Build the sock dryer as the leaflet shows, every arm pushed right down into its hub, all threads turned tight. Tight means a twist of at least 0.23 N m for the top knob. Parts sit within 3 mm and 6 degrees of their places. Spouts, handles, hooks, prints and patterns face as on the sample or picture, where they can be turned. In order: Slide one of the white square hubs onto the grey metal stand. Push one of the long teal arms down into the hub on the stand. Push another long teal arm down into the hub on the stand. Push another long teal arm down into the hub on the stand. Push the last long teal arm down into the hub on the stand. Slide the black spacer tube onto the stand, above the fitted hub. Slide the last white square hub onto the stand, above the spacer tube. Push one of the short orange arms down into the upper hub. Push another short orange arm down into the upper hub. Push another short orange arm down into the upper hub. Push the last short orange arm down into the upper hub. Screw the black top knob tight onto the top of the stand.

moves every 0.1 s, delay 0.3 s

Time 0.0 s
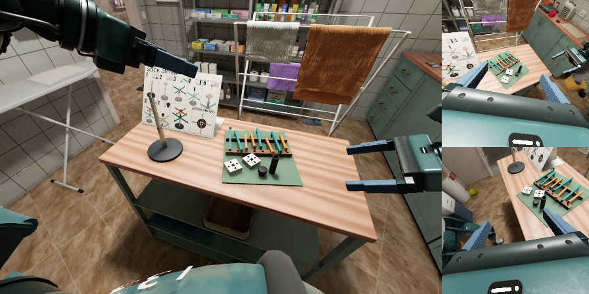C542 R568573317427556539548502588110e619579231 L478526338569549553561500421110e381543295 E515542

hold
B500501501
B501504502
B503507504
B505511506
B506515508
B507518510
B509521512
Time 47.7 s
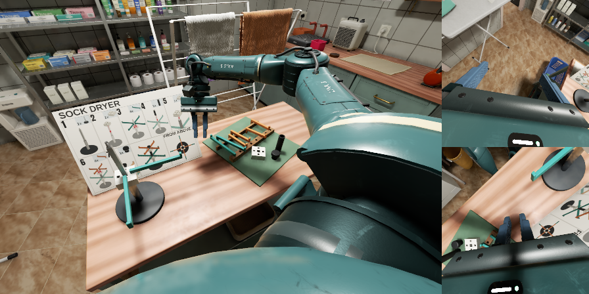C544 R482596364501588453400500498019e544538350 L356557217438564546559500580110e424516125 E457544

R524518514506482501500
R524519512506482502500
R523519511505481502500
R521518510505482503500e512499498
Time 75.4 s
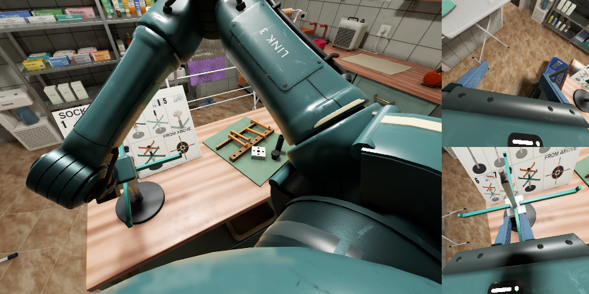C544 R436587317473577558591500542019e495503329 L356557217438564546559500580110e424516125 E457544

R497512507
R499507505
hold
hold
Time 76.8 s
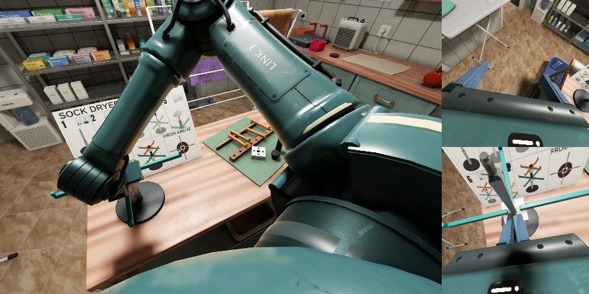C544 R434596322473577558590500543008e493509331 L356557217438564546559500580110e424516125 E457544

R500523502
hold
hold
R500517502
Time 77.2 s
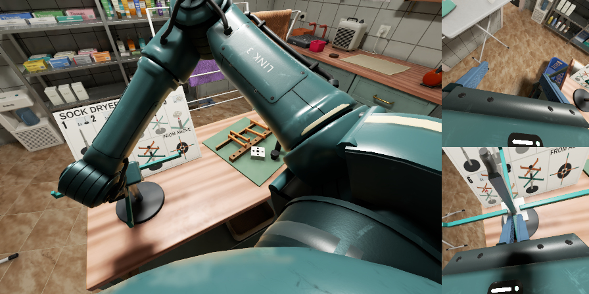C543 R433597323472575560591500542008e491510332 L356557218438564546559500580110e423516126 E457544

R500512502496499498500
R500506501
R501502501497500499511e502497500
R501501500
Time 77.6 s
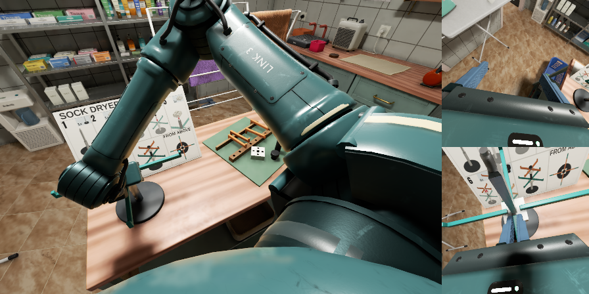C544 R433597323473575560591500542008e492510331 L356557218438564546559500580110e423516126 E457544

R500500500
hold
hold
hold
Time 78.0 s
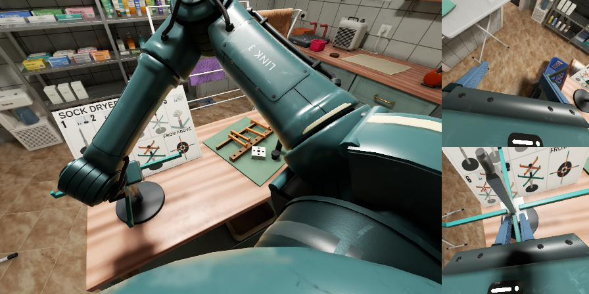C544 R434597322473577558591500542019e493509331 L356557217438564546559500580110e424516125 E457544

R503488493
R509476489500499500523
R522473499499498500500
R534478513498498499500
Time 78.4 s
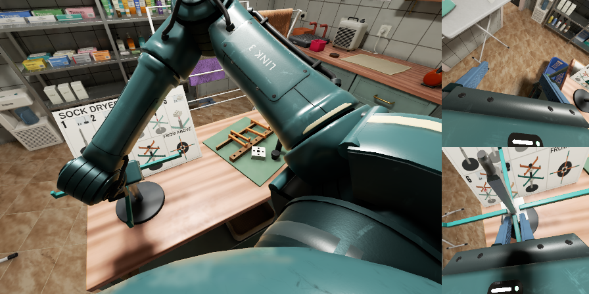C544 R434596322473577558591500542019e493509331 L356557217438564546559500580110e424516125 E457544

R541487525497498498500e554487519
R543495529497497498500e561500523
R544500530497497499500e570521528
R544503530498498499500e573536525
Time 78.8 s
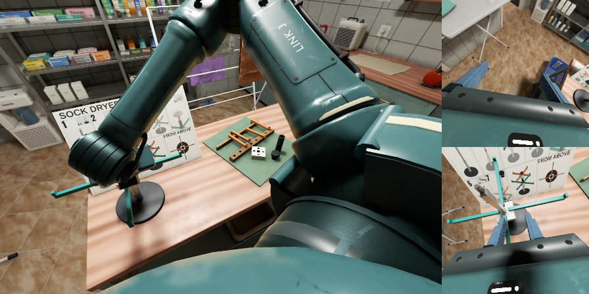C544 R445586324472578556589500545042e504502334 L356557217438564546560500580110e424516125 E457544

R544505530499498499500e576543517
R544506529499498499500e577541505
R546507528499498499500e576540492
R545507527500497500500e573541481
